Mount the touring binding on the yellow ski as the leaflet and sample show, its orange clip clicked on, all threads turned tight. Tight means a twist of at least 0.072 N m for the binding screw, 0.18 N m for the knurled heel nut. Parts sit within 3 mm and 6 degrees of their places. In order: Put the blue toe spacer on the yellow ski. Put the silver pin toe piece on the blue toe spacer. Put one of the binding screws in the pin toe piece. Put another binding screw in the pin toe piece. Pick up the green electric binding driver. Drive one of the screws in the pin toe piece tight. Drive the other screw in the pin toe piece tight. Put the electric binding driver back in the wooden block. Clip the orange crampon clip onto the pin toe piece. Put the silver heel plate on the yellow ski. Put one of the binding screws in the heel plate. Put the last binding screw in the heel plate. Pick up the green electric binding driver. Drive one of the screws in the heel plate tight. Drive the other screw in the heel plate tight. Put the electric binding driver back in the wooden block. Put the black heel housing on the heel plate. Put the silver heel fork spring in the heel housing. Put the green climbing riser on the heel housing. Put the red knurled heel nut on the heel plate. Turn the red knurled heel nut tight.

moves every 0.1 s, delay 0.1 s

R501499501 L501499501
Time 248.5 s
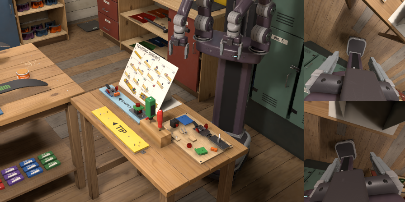C532 R539778814500600500412500548094e569670852 L611758777499600500412499547094e657667817

R501497500 L501497501
R501492500e500493500 L501492501e500493500
R501485501e499485499 L500485500e499485499
R500479501e500479500 L500479500e499479499
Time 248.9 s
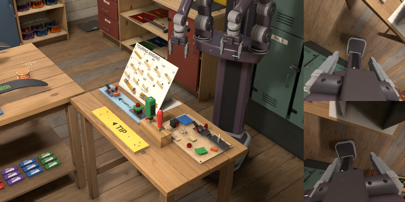C532 R540776814500600500412500548094e569669852 L611756777499600500412499547094e657667817

R500474501e502478502 L501474501e501478501
R501473500e502477503 L501474501e502478502
R501476501e501478501 L501477501e501479501
R501479501e500479500 L501479501e500479500
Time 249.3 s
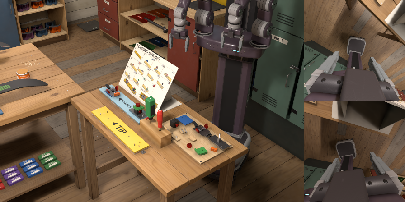C532 R540765814500600500412500548094e570660853 L611746777499600500412499547094e657658817

R500479500e500479499 L501479500e500479500
R500478500e500479500 L501478500e500479500
R501479500e500479500 L501478501e500479500
R501479501e500479500 L501479501e500479500
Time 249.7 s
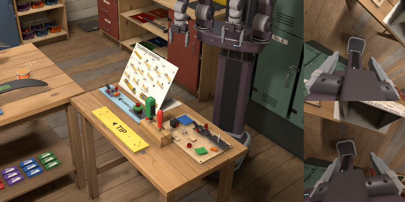C532 R539756814500600500412500548094e570651853 L611737777499600500412499547094e657649817

R501478501e500479500 L501479501e500479500
R501479501e500479500 L500479501e500479500
R501482500e499480498 L500482501e499479499
R501487500e497483496 L501487500e498481498
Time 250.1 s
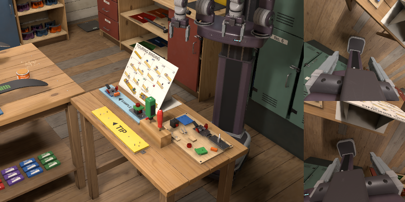C532 R540748814500600500412500548094e570642853 L611728777499600500412499547094e657640817

Re498490497 L501494500
hold
R500499501
hold
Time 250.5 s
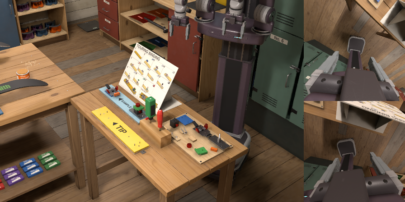C532 R540746814500600500412500548094e569638852 L611727777499600501412499547094e656635816

hold
hold
B504500501
B512501501
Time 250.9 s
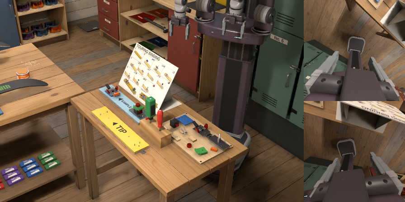C532 R539746814500600500412500548094e569638852 L611726777499600500412499547094e656635817

B521503502
B530504503
B538504505
B545505506
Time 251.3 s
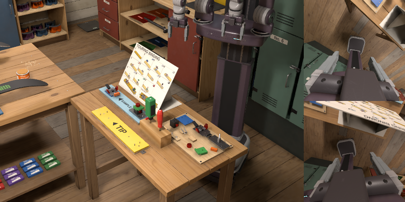C532 R536745805500600500412500547094e566638844 L608726769499600500412499547094e654635809

B551506506
B556507507
B561507507
B565508508
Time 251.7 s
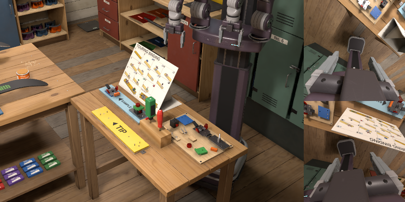C532 R529746782500600500411500545094e559638824 L602726747499600500411499545094e647635790

B567508508
B568508509
B569508508
B568508508
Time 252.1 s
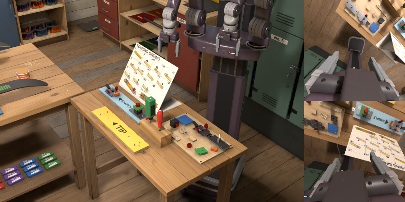C532 R521746753500600500410500543094e549638796 L594726719499600500410499543094e638635765

B565508508
B561507508
B558507507
B553506506
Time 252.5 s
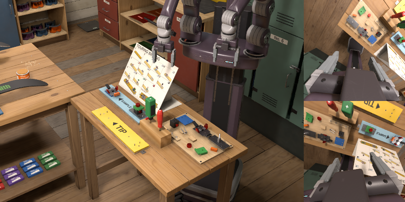C532 R513746725500600500409500541094e541638768 L587726693499600501409499541094e631635739

B546505505
B538504505
B530504504
B523503503
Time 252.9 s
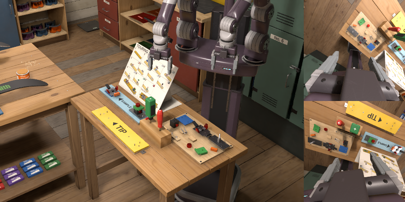C532 R508746705500600500408500540094e535638748 L583726675499600501408499539094e625635721

B514502501
hold
hold
hold
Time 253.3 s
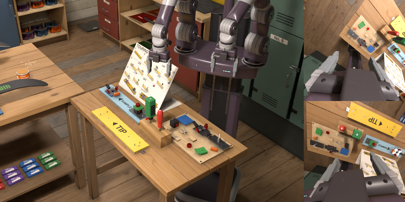C532 R507746700500600500408500539094e534638742 L582726670499600501408499539094e624635714

hold
hold
hold
hold
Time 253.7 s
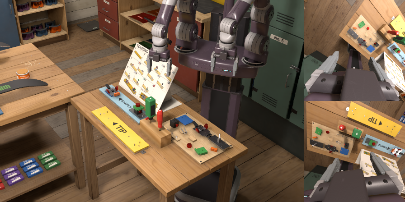C532 R507746701500600500408500539094e533638741 L582726671499600500408499539094e624635714

hold
hold
R505508504500509500500 L514499501
R510518506500520500500 L527499500
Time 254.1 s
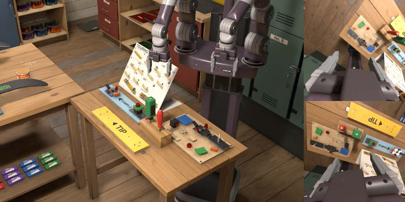C532 R507746701500600500409500541094e533638741 L583726671499600500408499539094e624635714

R516530508500531500500 L540499499e515495513
R521539511500538500482e496504489 L548499498e515493514
R524543512500541501500 L552499498
R525544513500540501500 L552500498
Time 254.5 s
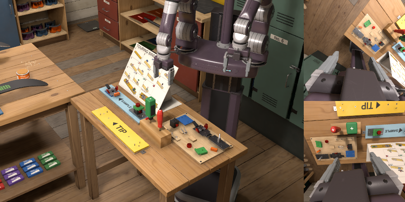C532 R514760705500600500437500578080e531641736 L599726669498600500408498539094e630633719

R526543514499539500500 L552500498
R526542515499539500500 L552500498
R527541515499540500500e499529462 L551499499500500498500e501501506
R528541515499540500500e503534459 L551499499e500500504
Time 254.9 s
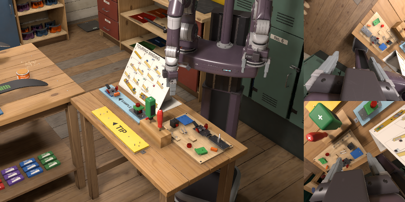C532 R525778710500600500489500599076e530651724 L621726668498600500408498539094e633633725

R526541515500542500500 L552499498e499500500
R524540513499543500500 L550500498e499500496
R523541513499543500500 L541500499e501500494
R520541512499541500500 L530499500e501500494
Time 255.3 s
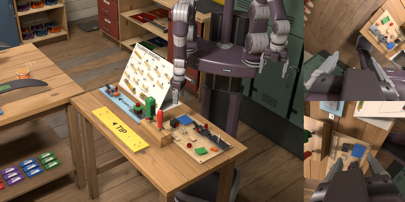C532 R536796716499600500548500588076e534667708 L641726667498600500408499539094e633633725

R515538509499533499500 L517499500e501500497
R509532506499523499500 Le501500499
R504521504500512500500
R501511502500505500500
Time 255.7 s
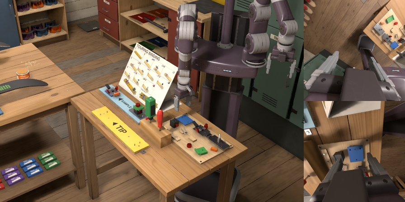C532 R542811719500600500580500560076e539686699 L647726666499600500408500539094e633633723

hold
hold
hold
R500500501
hold
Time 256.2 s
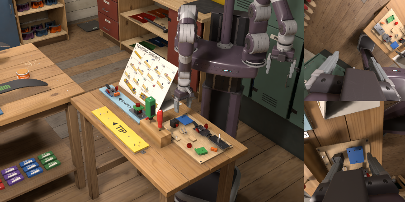C532 R542813719500600500582500558076e540689698 L647726666500600500408500539094e633633723

L499498502
hold
hold
hold
